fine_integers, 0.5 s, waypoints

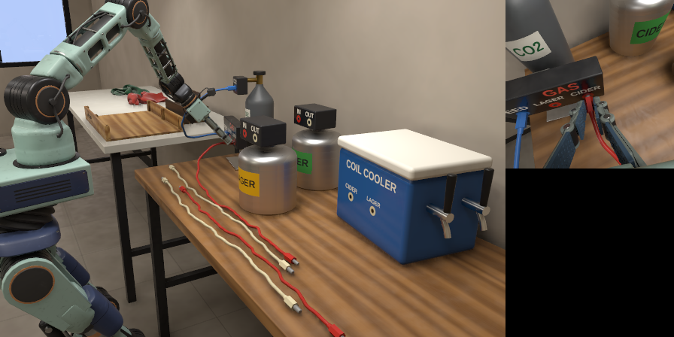R 685 196 127, 60 -26 -76, -38 -92 1, 17. Base. Camera -205 -1123 542, 58 75 -32, 79 -61 -1
68522,19601,12736,27597,-5458,10272,1666,0,0,0

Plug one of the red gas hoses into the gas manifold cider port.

69853,19080,12696,27573,-5441,10376,0,-10,2,2
